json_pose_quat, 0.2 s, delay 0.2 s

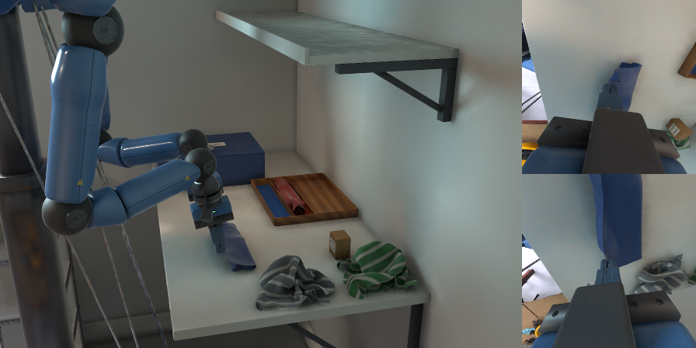R 323 -138 66, 17 -1 -99, 98 -8 17, 2. L 339 30 67, 17 -1 -99, 98 -8 17, 2. Base. Camera 65 -1323 709, 28 89 -35, 95 -30 -1
{"right": {"position": [0.323, -0.138, 0.066], "rotation": [0.063, 0.733, 0.675, 0.057], "gripper": 0.002}, "left": {"position": [0.339, 0.030, 0.067], "rotation": [0.063, 0.732, 0.676, 0.059], "gripper": 0.002}, "base": [0.000, 0.000, 0.000]}

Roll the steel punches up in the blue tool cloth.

{"right": {"position": [0.319, -0.138, 0.066], "gripper": 0.001}, "left": {"position": [0.337, 0.030, 0.067], "gripper": 0.000}}
